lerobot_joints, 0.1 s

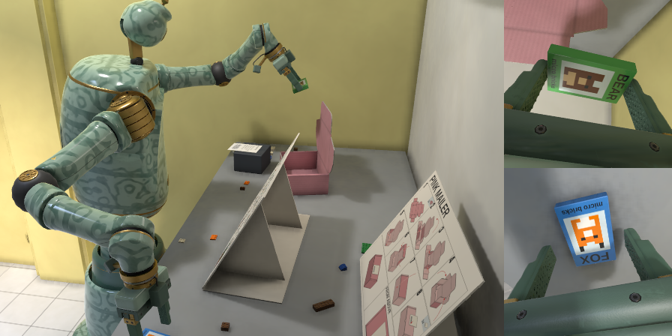R joints 120 134 -108 95 106 -97 24, 137 -695 841, 9 -7 -99, 51 86 -1, 77. L joints 94 27 -52 95 99 -127 84, 629 150 1125, 61 -6 -79, 19 98 7, 84. Torso joints 264. Base. Camera 230 -1429 1495, 13 91 -39, 99 -15 -1
{"right_j1.pos": 120.5, "right_j2.pos": 134.0, "right_j3.pos": -108.2, "right_j4.pos": 94.7, "right_j5.pos": 105.7, "right_j6.pos": -97.1, "right_j7.pos": 23.5, "right_grip.pos": 70, "left_j1.pos": 93.7, "left_j2.pos": 27.3, "left_j3.pos": -51.7, "left_j4.pos": 95.2, "left_j5.pos": 98.7, "left_j6.pos": -126.8, "left_j7.pos": 83.9, "left_grip.pos": 76, "t1.pos": 264.0, "forward.pos": 0.0, "left.pos": 0.0, "turn_left.pos": 0.0}

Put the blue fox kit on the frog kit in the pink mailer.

{"right_j1.pos": 123.1, "right_j2.pos": 134.0, "right_j3.pos": -111.9, "right_j4.pos": 93.1, "right_j5.pos": 102.5, "right_j6.pos": -93.9, "right_j7.pos": 21.9, "right_grip.pos": 67, "left_j1.pos": 94.0, "left_j2.pos": 27.3, "left_j3.pos": -51.7, "left_j4.pos": 95.3, "left_j5.pos": 99.0, "left_j6.pos": -127.0, "left_j7.pos": 84.2, "left_grip.pos": 74, "t1.pos": 263.0, "forward.pos": 0.0, "left.pos": 0.0, "turn_left.pos": 0.0}
